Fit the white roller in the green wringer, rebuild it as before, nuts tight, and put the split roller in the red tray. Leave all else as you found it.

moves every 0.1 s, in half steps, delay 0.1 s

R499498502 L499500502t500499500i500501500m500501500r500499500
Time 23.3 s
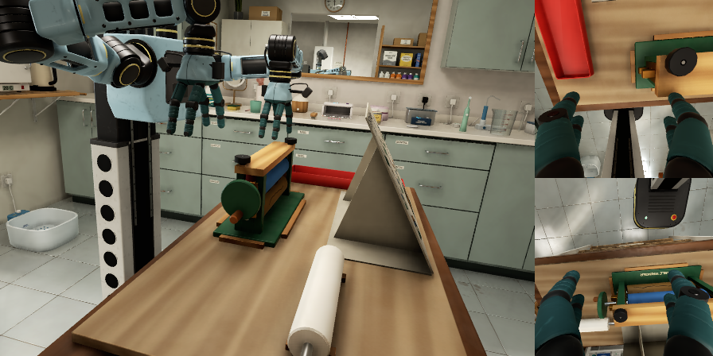C515 R467524434500600500536500593111t519434631i519566631m481566631r481434631e396486412 L510535503500600500464500407112t519566631i519434631m481434631r481566631e520489578

L499492502t500488500i500512500m500512500r500488500
L497482503
L497464503t500489500i500511500m500511500r500489500
L499450504t500489499i500511499m500511499r500489499
L500446503t500489500i500511500m500511500r500489500
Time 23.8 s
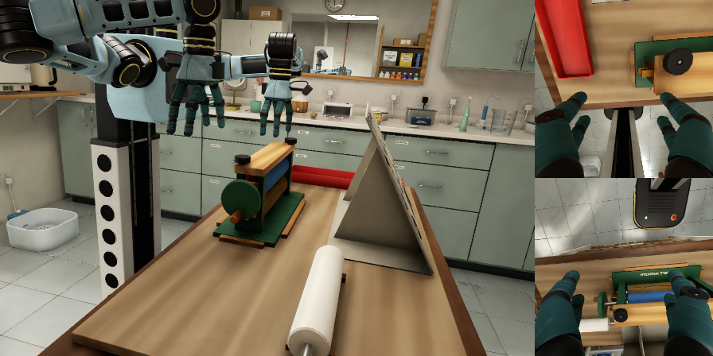C515 R467524433500600500536500593111t519434631i519566631m481566631r481434631e396486412 L510532503500600500464500407092t519554631i519446631m481446631r481554631e519487578

L499452502t500488500i500511500m500511500r500489500
L497466503t500488500i500512500m500512500r500488500
Lt500488500i500512500m500512500r500488500
Lt500488500i500511500m500511500r500488500
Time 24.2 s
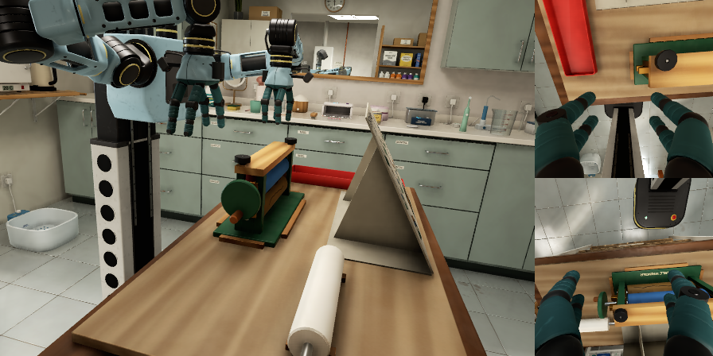C515 R467524433500600500536500593111t519434631i519566631m481566631r481434631e396486412 L510525502500600500464500407064t519539631i519458631m481458631r481542631e519484577

Lt500488500i500512500m500512500r500488500
Lt500489500i500512500m500512500r500488500
Lt500495500i500511500m500511500r500490500
Lt500496500i500506500m500506500r500494500
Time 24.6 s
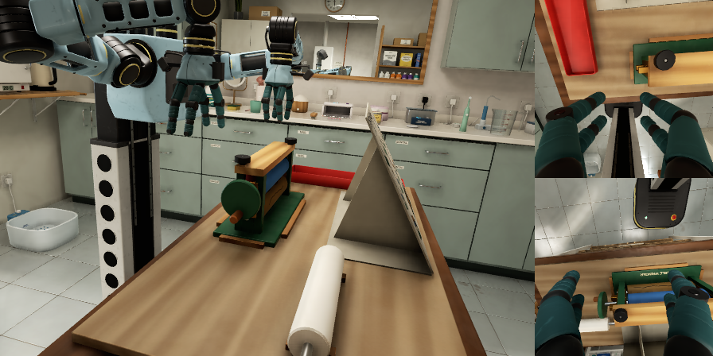C515 R467524433500600500536500593111t519434631i519566631m481566631r481434631e396486412 L510524503500600500464500407041t519527631i519470631m481470631r481530631e519484577

Lt500497499i500504499m500504499r500496499
L499498504t500492498i500510497m500510497r500489497
Lt500499500i500501500m500501500r500499500
hold
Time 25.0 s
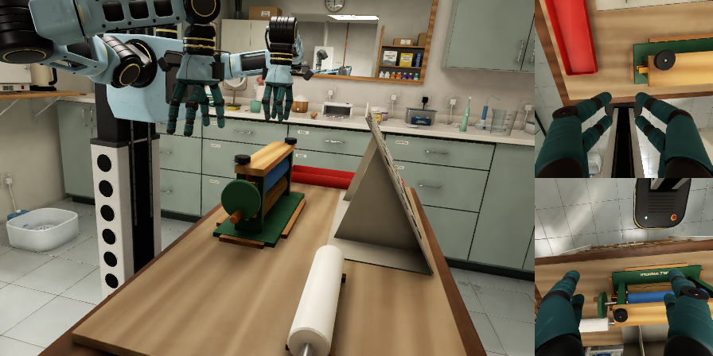C515 R467524433500600500536500593111t519434631i519566631m481566631r481434631e396486412 L510524503500600500464500407028t519521630i519477631m481477631r481523631e519484577

Lt500504501
hold
hold
hold
B500499500
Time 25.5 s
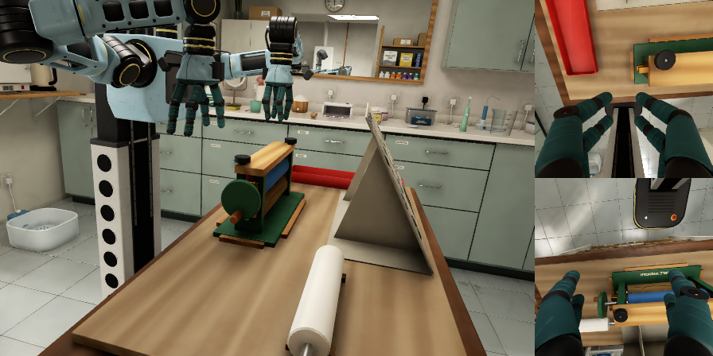C515 R467524433500600500536500593111t519434631i519566631m481566631r481434631e396486412 L510524503500600500464500407030t519523631i519477631m481477631r481523631e519484577

B500493501
B500483503
B500471506
B501460507
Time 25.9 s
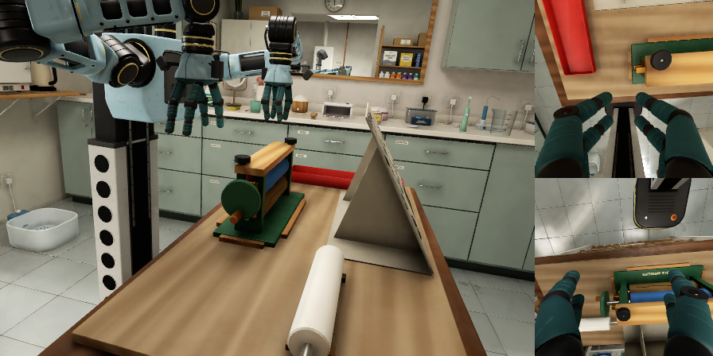C515 R467524431499600500535500594111t519434631i519566631m481566631r481434631e396486409 L509524500500600500464500407030t519523631i519477631m481477631r481523631e518484575

B501452508
B501446509
B501443511
B501442511
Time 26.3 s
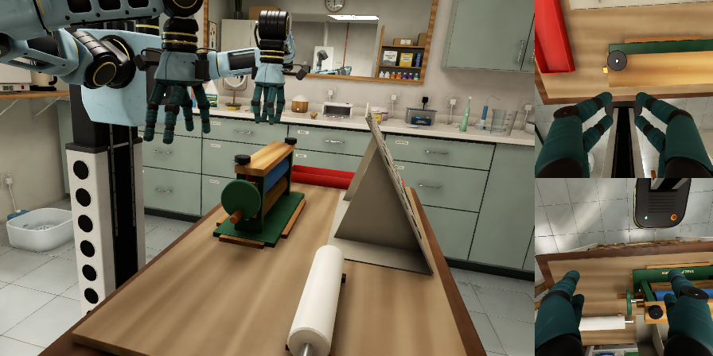C515 R462524411500600500533500595111t519434631i519566631m481566631r481434631e392486390 L502524481500600500467500406030t519523631i519477631m481477631r481523631e510484559

R499498504 B501445510
B501450509
B501456507
B501465506
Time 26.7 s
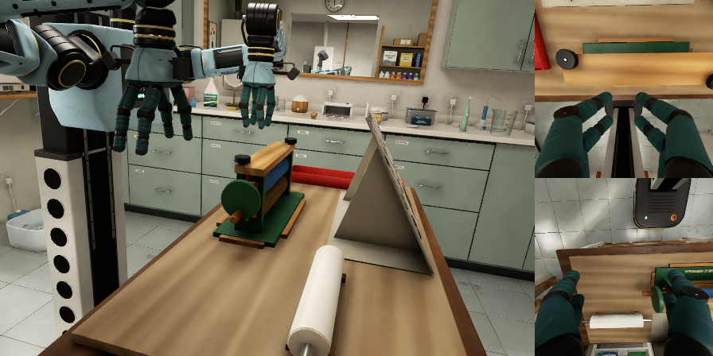C515 R458524390500600500530500595111t519434631i519566631m481566631r481434631e389486367 L496524462500600501470501405030t519523631i519477631m481477631r481523631e501484540

B500476504
B500488502
hold
hold
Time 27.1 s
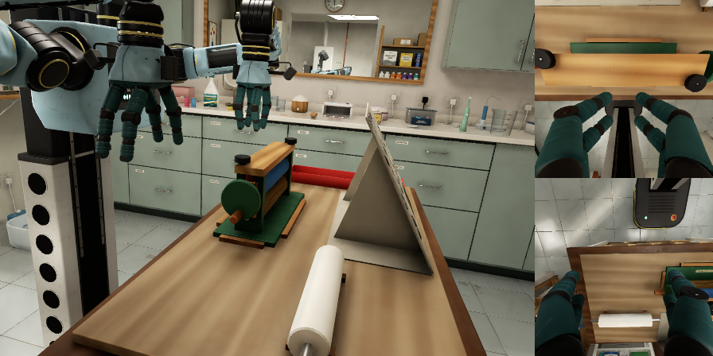C515 R456524382500600500529500596111t519434631i519566631m481566631r481434631e387486356 L494524454500600501471501404030t519523631i519477631m481477631r481523631e498484531

hold
hold
hold
R497500500
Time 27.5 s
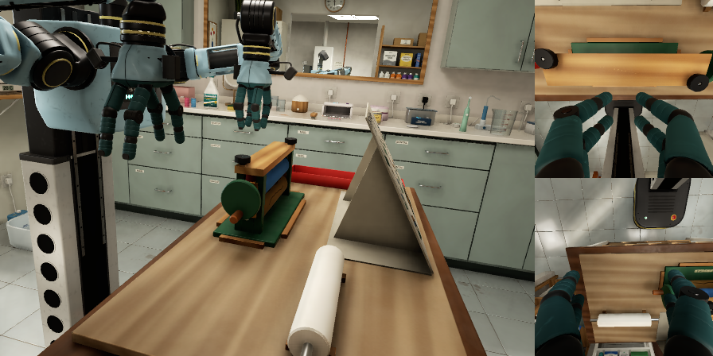C515 R457524383500600500529500596111t519434631i519566631m481566631r481434631e387486356 L494524455500600500470500404030t519523631i519477631m481477631r481523631e498484530

hold
hold
hold
hold
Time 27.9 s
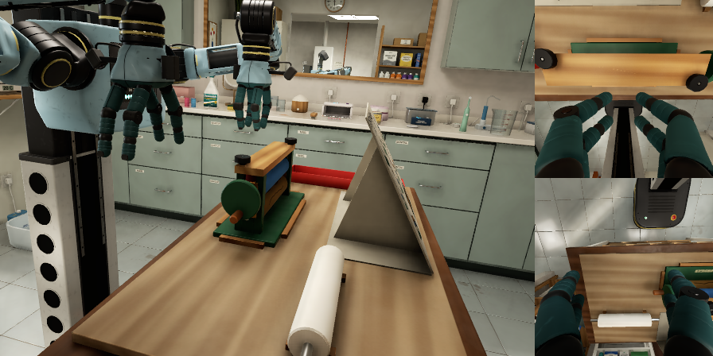C515 R457524383500600500529500596111t519434631i519566631m481566631r481434631e387486356 L494524455500600500470500404030t519523631i519477631m481477631r481523631e498484530

hold
E511498
E536493
E568486
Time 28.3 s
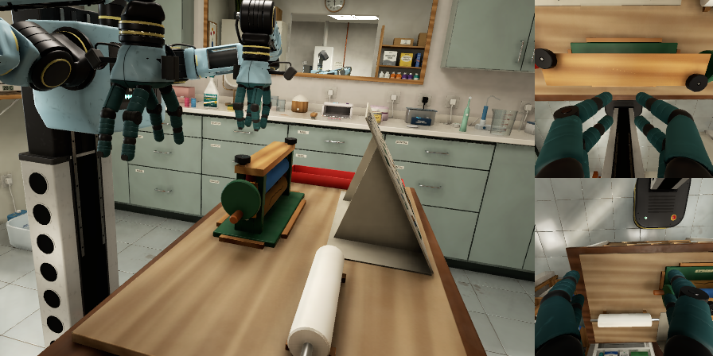C515 R457524383500600500529500596111t519434631i519566631m481566631r481434631e387486356 L494524455500600500470500404030t519523631i519477631m481477631r481523631e498484530

E592481
E596480
E579484
hold
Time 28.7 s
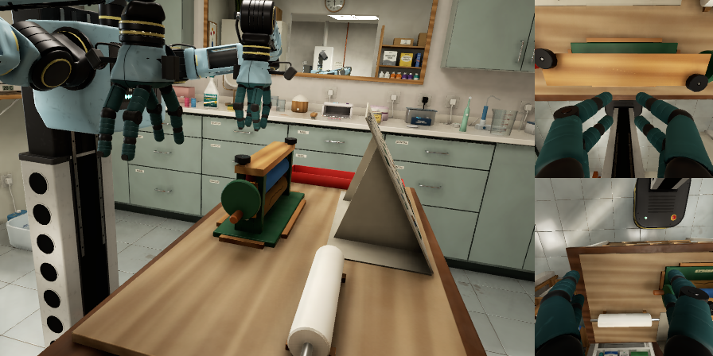C515 R457524383500600500529500596111t519434631i519566631m481566631r481434631e387486356 L494524455500600500471500404030t519523631i519477631m481477631r481523631e498484530

hold
hold
hold
hold
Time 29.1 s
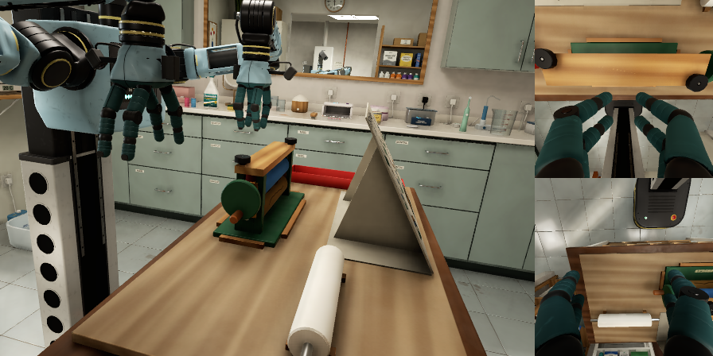C515 R457524383500600500529500596111t519434631i519566631m481566631r481434631e387486356 L494524455500600500470500404030t519523631i519477631m481477631r481523631e498484530

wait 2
R502498508t500509500i500491500m500491500r500509500 L502498508500512500500
R509496514t500512500i500488500m500488500r500512500 L508496512500524500500
R518494524t500511500 L515492521500544500500
R524492532500502500500t500511499i500490499m500490499r500510499e532470503 L523490528500562500500
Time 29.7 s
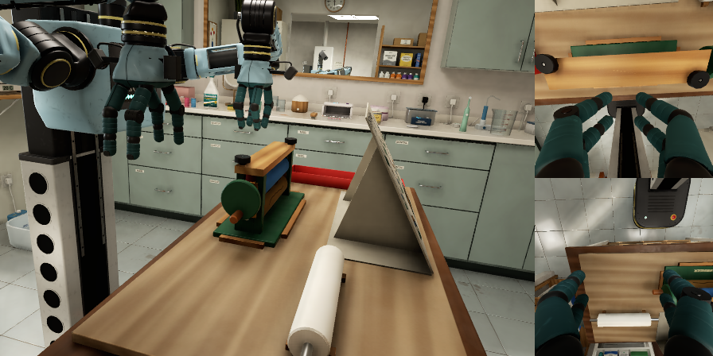C515 R458524384500600500529500596098t519443631i519557632m481557632r481443632e388485356 L495524456500600501463500407030t519523631i519477631m481477631r481523631e498484531

R532490543t500511500i500489500m500489500r500511500 L527488534500576500500e499486530
R540486550t500511500i500489500m500489500r500511500 L530488537500584500500e498484534
R547486557499502498500t500512500i500488500m500488500r500512500 L530486537500586500500
R550484560t500512500i500489500m500489500r500511500 L533486538500588500500
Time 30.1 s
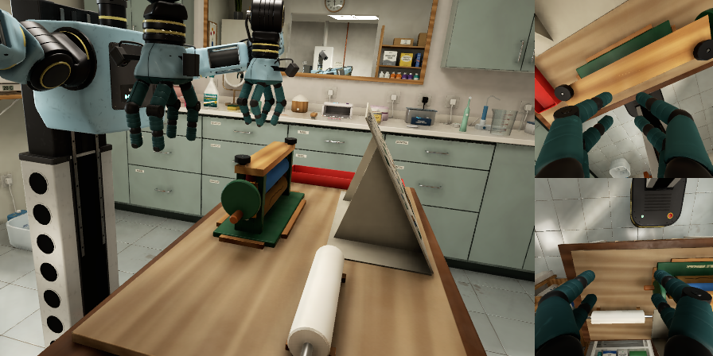C515 R463522391499600500530500595073t519456631i519546631m481546631r481454631e394479357 L500522461500600501427500431030t519523631i519477631m481477631r481523631e498483535

R550486562501504498500t500512500i500489500m500489500r500511500 L533486538500590500500e497492532
R550484562t500512500i500488500m500488500r500512500 L533488538500590500500e495486533
R550484562t500512500i500488500m500488500r500512500 L533486538500590500500e495488531
R550484562500502500500t500505500i500488500m500488500r500512500 L530486537500590500500
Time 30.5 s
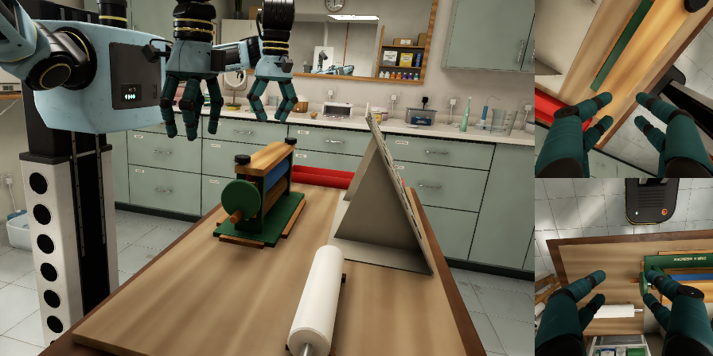C515 R472520400500600500532500595046t519470631i519533631m481533631r481467631e405470361 L506520467500600501403500476030t519523631i519477631m481477631r481523631e497482541

R550486562t500505500i500494500m500494500r500506500 L530486537500590500500
R550486562500504500500t500501500 L533488538500590500500e496494526
R550486562t500506499i500495499m500495499r500505499 L532488536500588500500e494488527
R550488562501504498500t500501500i500499500m500499500r500501500 L530488537500588500500e494490527
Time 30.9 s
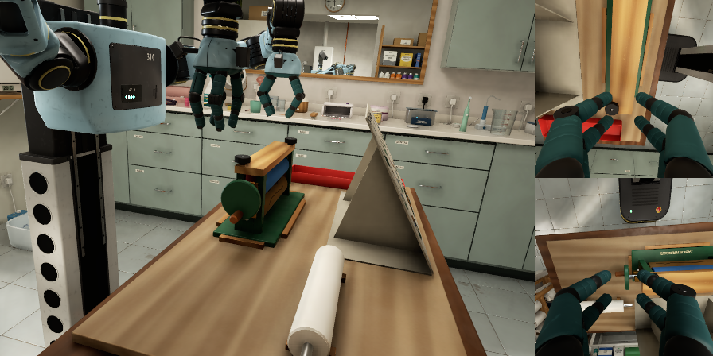C515 R481518410499600499533501594033t519476631i519526631m481526631r481474631e416463367 L511518473500600500404500527030t519523631i519477631m481477631r481523631e497481545

R547498559i500498500m500498500r500502500 L527492534499590498500
R541510552 L526496532499588498500
R531524539 L525508528500580500500
R520532525 L523520527500566500500
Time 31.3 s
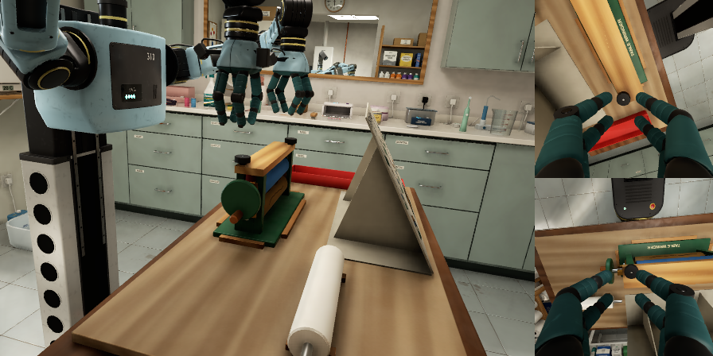C515 R489518420499600500534501594030t519477631i519523631m481523631r481477631e426459374 L516517478500600500429500571030t519523631i519477631m481477631r481523631e496481550

R510532514 L517534520500544500500
R502528506 L509540514
L502530508
R496508501
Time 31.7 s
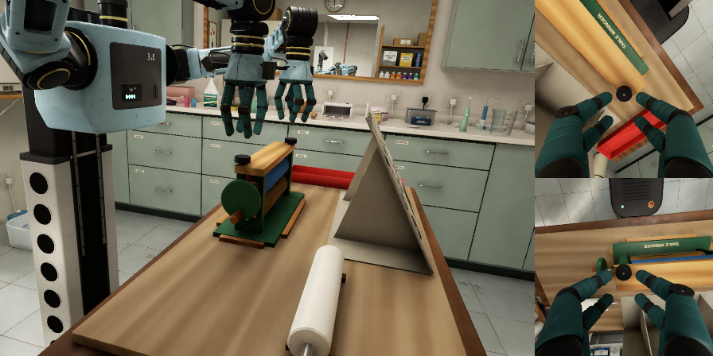C515 R491523422500600500534500594030t519477631i519523631m481523631r481477631e430460376 L519522482500600500449500586030t519523631i519477631m481477631r481523631e496484553

hold
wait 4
L498498499
R496498501
hold
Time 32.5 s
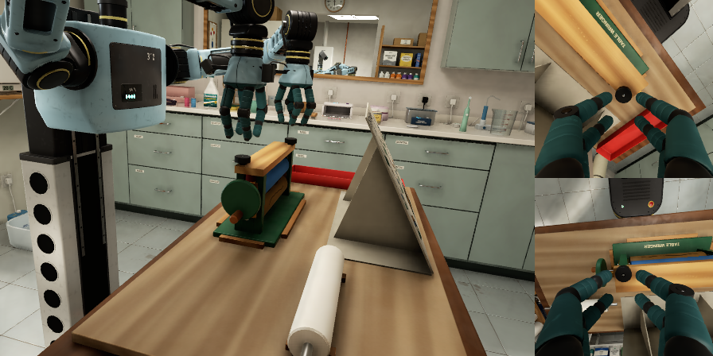C515 R491524422500600500534500594030t519477631i519523631m481523631r481477631e430461376 L519524482500600500449500586030t519523631i519477631m481477631r481523631e496485553

hold
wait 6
R498506501500508500500 L498510499500504500500
R499516498500514500500 L496520499500508500500
R499530498500526500500 L496536501500514500500
